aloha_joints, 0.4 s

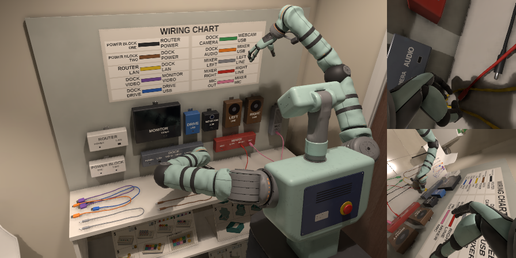R joints 142 43 -69 49 145 -117 -1, 535 -81 606, 44 -29 -85, 27 94 -19, 81, tips 13 -10 103, 18 89 104, 3 90 105. L joints 69 57 -73 97 53 -71 68, 596 231 18, 10 33 -94, -95 31 0, 8, tips 14 -25 90, 15 -54 92, 6 -36 62. Torso joints 202. Base. Camera -502 631 921, 82 -31 -48, -35 -93 1
[1.200, 0.993, -1.281, 1.698, 0.924, -1.247, 1.183, 0.10, 0.014, -0.025, 0.090, 0.015, -0.054, 0.092, 0.006, -0.036, 0.062, 2.474, 0.759, -1.197, 0.852, 2.527, -2.040, -0.021, 1.00, 0.013, -0.010, 0.103, 0.018, 0.089, 0.104, 0.003, 0.090, 0.105, 0.202, 0.000, 0.000, 0.000]

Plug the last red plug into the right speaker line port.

[1.169, 0.965, -1.287, 1.675, 0.874, -1.229, 1.193, 0.09, 0.014, -0.025, 0.090, 0.015, -0.054, 0.092, 0.006, -0.036, 0.062, 2.473, 0.760, -1.197, 0.853, 2.527, -2.040, -0.021, 1.00, 0.013, -0.010, 0.103, 0.018, 0.089, 0.104, 0.003, 0.090, 0.105, 0.202, 0.000, 0.000, 0.000]
